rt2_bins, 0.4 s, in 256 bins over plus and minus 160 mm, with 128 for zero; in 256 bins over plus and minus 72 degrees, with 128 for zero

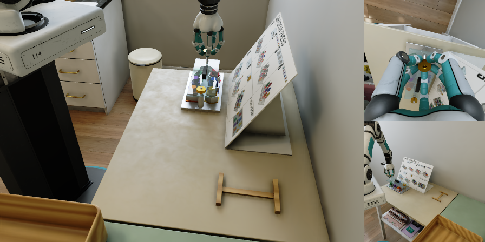R 382 497 894, -1 4 -100, 93 -36 -2, 25, tips 0 -20 146, 20 -6 146, 12 17 147, -13 16 146, -19 -6 147. Base. Camera 834 -488 1418, -39 68 -62, 87 49 -1

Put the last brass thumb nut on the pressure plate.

0 128 129 125 128 128 128 238 128 128 128 128 128 128 128 128 128 128 128 128 128 128 128 128 128 128
